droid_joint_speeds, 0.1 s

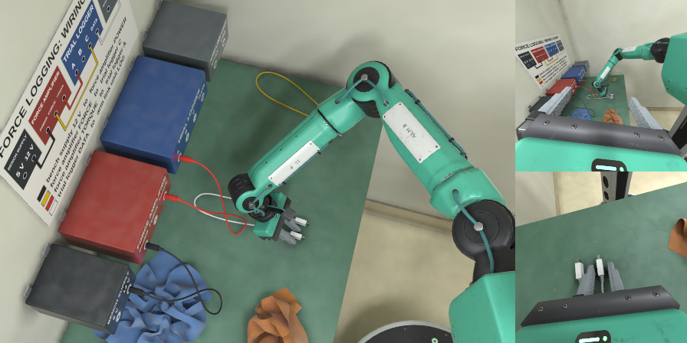R joints 54 72 -85 96 -76 86 -135, 377 -439 836, -53 27 -80, 45 89 0, 25. L joints 60 25 -20 103 -64 84 -49, 526 72 1347, -21 -95 -24, -90 28 -33, 110. Torso joints 704. Camera 523 45 2266, -5 -42 -90, -99 12 0

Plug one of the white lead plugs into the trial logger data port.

[0.00, 0.00, 0.00, 0.00, 0.00, 0.00, 0.00, 1.00, 0.00, 0.00, 0.00, 0.00, 0.00, 0.00, 0.00, 0.00, 0.000]
